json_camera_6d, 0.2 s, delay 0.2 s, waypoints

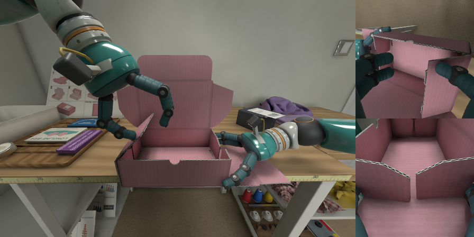R 102 105 328, -95 31 11, -2 -40 91, 126, tips 0 -83 140, 12 80 141, -12 79 143. L -55 20 226, 46 82 33, -89 43 17, 56, tips 0 37 135, 12 -36 137, -12 -37 137. Base. Head 0 22. Camera 242, 0 -93 -37
{"right": {"position": [0.102, 0.105, 0.328], "rotation": [-0.325, -0.862, -0.389, -0.024, -0.404, 0.915], "gripper": 0.126, "thumb": [0.000, -0.083, 0.140], "index": [0.012, 0.080, 0.141], "middle": [-0.012, 0.079, 0.143]}, "left": {"position": [-0.055, 0.020, 0.226], "rotation": [0.001, 0.376, -0.926, -0.885, 0.431, 0.174], "gripper": 0.056, "thumb": [0.000, 0.037, 0.135], "index": [0.012, -0.036, 0.137], "middle": [-0.012, -0.037, 0.137]}, "base": [0.000, 0.000, 0.000], "head": [-0.002, 0.383]}

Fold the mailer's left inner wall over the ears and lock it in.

{"right": {"position": [0.102, 0.108, 0.328], "rotation": [-0.326, -0.867, -0.376, -0.017, -0.392, 0.920], "gripper": 0.126, "thumb": [0.000, -0.055, 0.149], "index": [0.012, 0.069, 0.145], "middle": [-0.012, 0.046, 0.151]}, "left": {"position": [-0.099, 0.022, 0.228], "rotation": [0.001, 0.377, -0.926, -0.884, 0.434, 0.175], "gripper": 0.033, "thumb": [0.000, 0.026, 0.129], "index": [0.012, -0.024, 0.131], "middle": [-0.012, -0.023, 0.130]}, "base": [0.000, 0.000, 0.000], "head": [0.000, 0.382]}
